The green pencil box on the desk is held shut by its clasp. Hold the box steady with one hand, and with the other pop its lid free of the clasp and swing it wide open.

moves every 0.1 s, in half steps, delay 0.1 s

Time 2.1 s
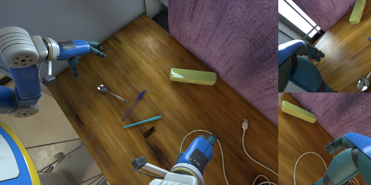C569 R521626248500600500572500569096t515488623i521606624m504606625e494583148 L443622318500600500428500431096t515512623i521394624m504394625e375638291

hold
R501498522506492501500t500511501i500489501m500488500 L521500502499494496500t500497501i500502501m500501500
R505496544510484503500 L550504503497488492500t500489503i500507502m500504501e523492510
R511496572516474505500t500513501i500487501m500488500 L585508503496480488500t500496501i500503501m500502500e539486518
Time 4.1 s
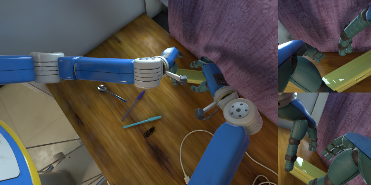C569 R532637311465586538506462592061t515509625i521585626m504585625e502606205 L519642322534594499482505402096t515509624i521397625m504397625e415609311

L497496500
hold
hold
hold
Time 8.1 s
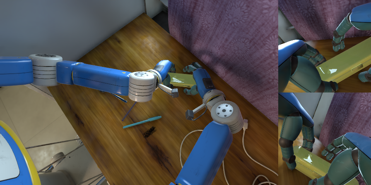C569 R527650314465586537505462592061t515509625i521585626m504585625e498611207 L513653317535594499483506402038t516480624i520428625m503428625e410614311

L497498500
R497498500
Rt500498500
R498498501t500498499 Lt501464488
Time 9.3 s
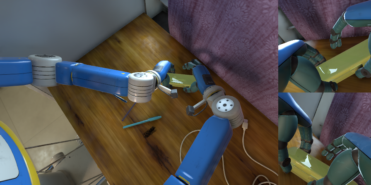C569 R527650317464586536504463593066t517504624i521585626m504585625e498610212 L513653316535594500483506402038t515480624i520428625m503428625e410614311

R498486504t496506500
R497482502
R498478501t499507501
R499480498t500507501
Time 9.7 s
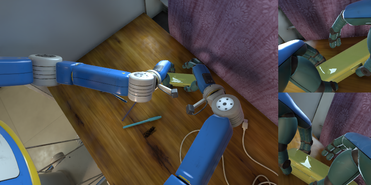C569 R527648317464586536504463593065t513505624i521585626m504585625e498610211 L513653317535594500484506402038t516480624i520428625m503428625e410614311

R498482494t500507501
R496486491t501508500
R495488494
R496490498
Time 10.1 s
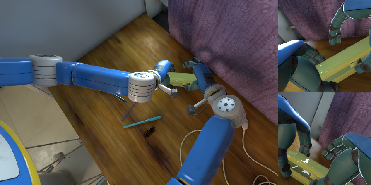C569 R527646316464586537504462593059t514511625i521585626m504585625e499609209 L513653317535594500484506402038t516480624i520428625m503428625e410614311

R499490506t501498500
R500488510t501497500 Lt500464488m501512497
R498486511t501496500
R499486508t501497500
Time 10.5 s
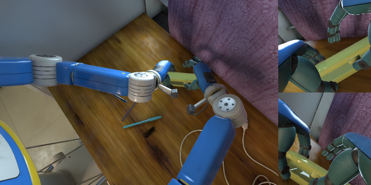C569 R527644317464586537504462592060t515510625i521585626m504585625e499609210 L513653317535594499483506402038t516480624i520428625m503428625e410614311

R499490506
hold
hold
Rt500502500
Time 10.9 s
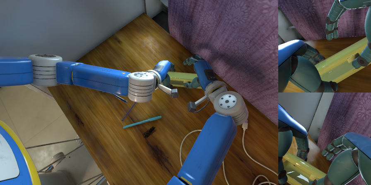C569 R527643317464586537504462592064t515506624i521585626m504585625e499608211 L513653317535594499483505402038t515480624i520428625m504428625e410614311

hold
L497498500500500500500
Rt500503500
hold
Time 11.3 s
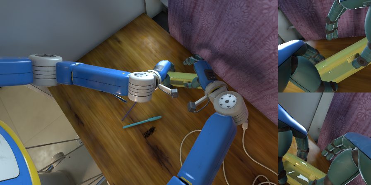C569 R527643317464586537504462592064t515507624i521585626m504585625e499608211 L513653317535594499484505401038t515480624i520428625m504428625e410614311

Lt499464488i501524493
Rt500503500 L497496500500500500500
Rt500504500
hold
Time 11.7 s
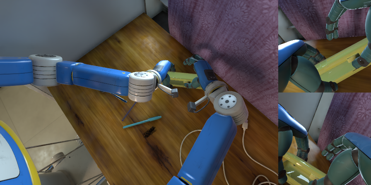C569 R527643317464586537504462592063t516507624i521585626m504585625e499608211 L513653317534594499484505401038t514480624i522428625m504428625e410614311

hold
R496498495 Lt500474493i499517496m500509498
R496498491 Lt500492499i500505500m500503500
Rt499504500 L497498500t500501500i500499500m500499500
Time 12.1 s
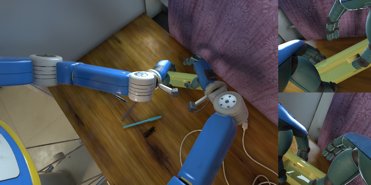C569 R527644317464586537504462592062t516508624i521585626m504585625e499609210 L513653317534594499484505401038t514481624i522428625m504427625e410614311

R498498497 L497496500502500499500t500503500i500497500m500497500
L497490500510500497500t500505500i500495500m500495500
L496480498522498496500t501517499i500482499m500482499
Rt500498500 L496468498532498493500t501519499i499479499m500481499
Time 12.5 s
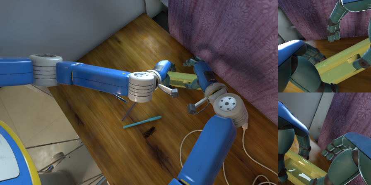C569 R527644316464586537504462592059t515511624i521585626m504585625e499609209 L513652317535594503484509402047t514485625i522423626m504423626e410614311

L494460499537498492500t501513500i499485500m500486500
L496460505538498494500i499495500m500495500
L497464512538498494500t500500501
Rt500499500 L499476518535500496500t500499500
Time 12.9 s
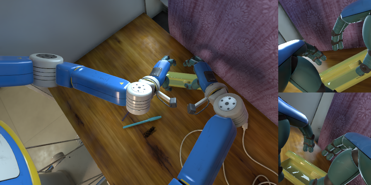C569 R527644316464586537504462592061t515509624i521585626m504585625e499609209 L513645318539589525486532406080t515501624i521406625m504406625e412613311

L500488523528500497500
L500504523516500498500
L500514520
L499520516
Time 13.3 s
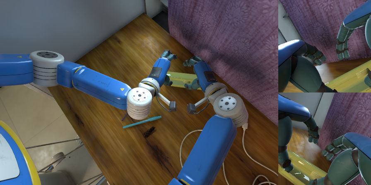C569 R527644316464586537504462592061t515509624i521585626m504585625e499609209 L514644322541583538487547413078t515500624i521407625m504407625e412612311

L498520511
R497496500 L499516508
L499510506
L498508504
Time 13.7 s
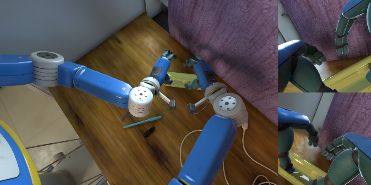C569 R527644316464586537504462592061t515509624i521585626m504585625e499609209 L514647324541583538487547413078t515499624i521407625m504407625e411612311

hold
hold
hold
hold
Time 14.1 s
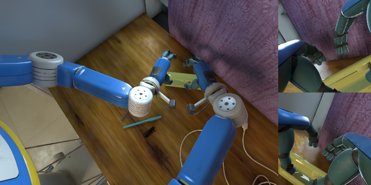C569 R527644316464586537504462592061t515509624i521585626m504585625e499609210 L514647324541583538487546412077t515498624i521407625m504407625e411612311

Lt499502500
R500500503 Lt499503500
hold
hold
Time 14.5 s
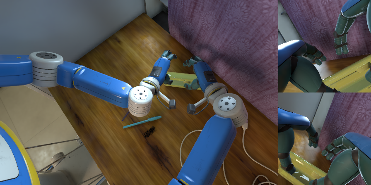C569 R527644316464586537504462592061t515509624i521585626m504585625e499609210 L514647324541583538487546412077t515498625i521407625m504407625e411613311

Lt499504500
hold
hold
Lt499505499
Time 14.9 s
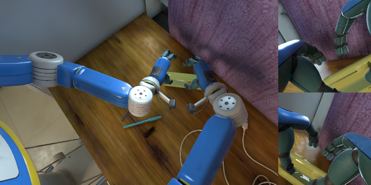C569 R527644316464586537504462592061t515509624i521585626m504585625e499609210 L514647324541583538487546412077t515498625i521407625m504407625e411612311

hold
Rt500506500i500495500m500494500
R502498499500502500500t500512500i500489500m500488500
R500496497i500489500m500488500
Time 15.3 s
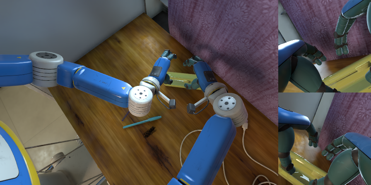C569 R527644316464586537504462592057t515511624i521583626m504582626e499609210 L514647324541583538487546412077t515499625i521407625m504407625e411612311

R500492497500504500500t501500500i500500499m500499500 Lt499505499
R501486502t501509499i500494499m500497499
R503482510t502522495i500486497m500493498 Lt498505499
R503478520t500504500i500496500m500496500
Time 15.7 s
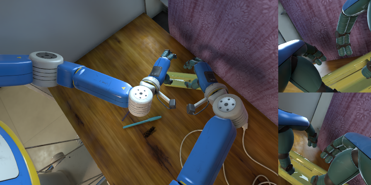C569 R528642316465586538506462592040t515520624i521575625m504575625e500608209 L514647324541583538487546412077t515499624i521407625m504407625e411612311

R503478530t500502500i500498500m500498500 Lt498505499
R503480538t499491502i500505502
R505486544 Lt498506499
R505492544
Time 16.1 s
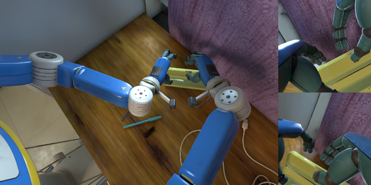C569 R529639322465586538506462592031t515525624i521571625m504571625e501606216 L514647325541583538487546412078t515499624i521407625m504407625e411612311

R505500544
R506504541 L498506501503500500500
R504510535
R502510526
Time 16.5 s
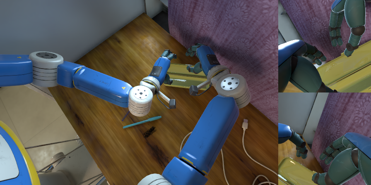C569 R530639330465586537506462592033t515523624i521572626m504571625e500602225 L514647325541583538487546412078t515500624i521407625m504407625e411612311

R503510518
R501506512
R500504507
Rt499500500
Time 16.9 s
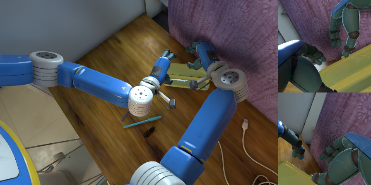C569 R531641333465586538506462592034t516522624i521572626m504571625e499601229 L514647325541583538487547412078t515500624i521407625m504407625e412612311

hold
hold
R499496496t498501500
R503488488
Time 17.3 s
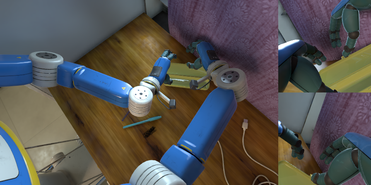C569 R531641333465586537506462592035t516522624i521572626m504571625e499601229 L514647325541583538487547412078t515500624i521407625m504407625e412612311

R505476474t498501500 L497504502t498505500
R505464461 L496498501
R500456447 L494486499e503492508
R499452438t501500500 L495468496t498504499
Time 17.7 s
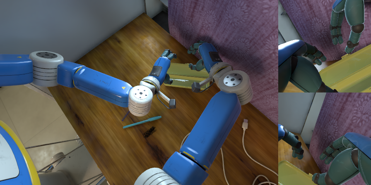C569 R532636328465586537506462592034t514523624i521572626m504571625e501603220 L514647325541583538487546412079t515501625i521407625m504407625e411612312

R493450430 L490442490t499501499
R491452429 L483422480t501497500
R488456431e512498426 L471410464t501496500
R489460438 L463410455
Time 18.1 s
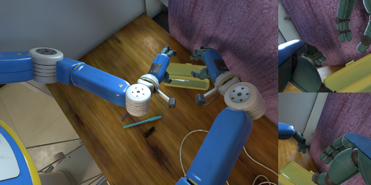C569 R531628315466586538506462592034t515523624i521572626m504571625e504603205 L512636322541583538487547413081t514502624i521407625m504407625e411611315

R489468448 L457420447e505492506
R490474457 L457434447e506492501
R491482469 L463454455e506494498
R492486479 L472468466
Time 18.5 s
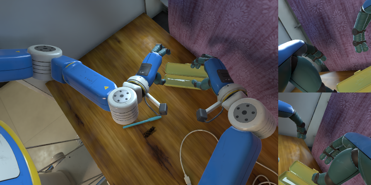C569 R529623305465586538506462592034t515523624i521572626m504571625e504602196 L505622313541583539487547413078t515500624i521407625m504407625e411610316

R494492489 L483482480
hold
hold
hold
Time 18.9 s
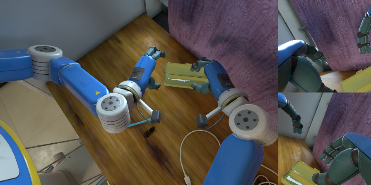C569 R529622303465586537506462592034t515523624i521572626m504571625e504602194 L502620309541583539487547413078t515500624i521407625m504407625e412610315

hold
hold
hold
R497496500
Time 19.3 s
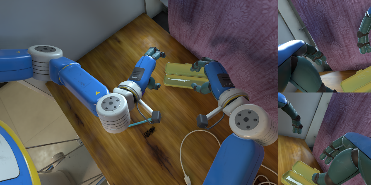C569 R529622303465586537506462592034t515523624i521572626m504571625e504602194 L502620309541583539487547413078t515500624i521407625m504407625e412610315

hold
R496496498
hold
R497496500
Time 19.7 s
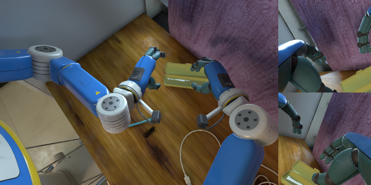C569 R529621303465586537506462592034t515523624i521572626m504571625e504602194 L502620309541583539487547413078t515500624i521407625m504407625e412610315

hold
hold
hold
hold
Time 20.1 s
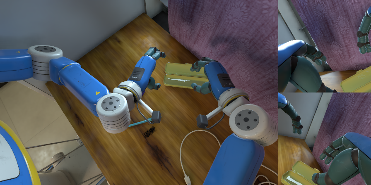C569 R529621303465586537506462592034t515523624i521572626m504571625e504602194 L502620309541583539487547413078t515500624i521407625m504407625e412610315

hold
hold
hold
hold
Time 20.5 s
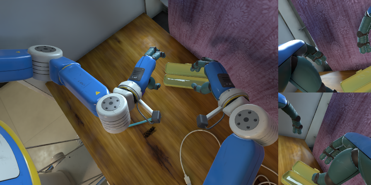C569 R529621303465586537506462592034t515523624i521572626m504571625e504602194 L502620309541583539487547413078t515500624i521407625m504407625e412610315

hold
hold
hold
hold
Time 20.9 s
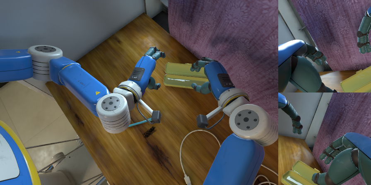C569 R529621303465586537506462592034t515523624i521572626m504571625e504602194 L502620309541583539487547413078t515500624i521407625m504407625e412610315

hold
hold
hold
hold
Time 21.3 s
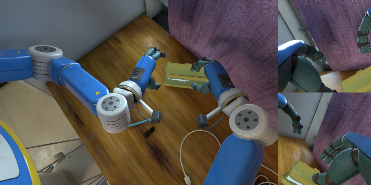C569 R529621303465586537506462592034t515523624i521572626m504571625e504602194 L502620309541583539487547413078t515500624i521407625m504407625e412610315

done
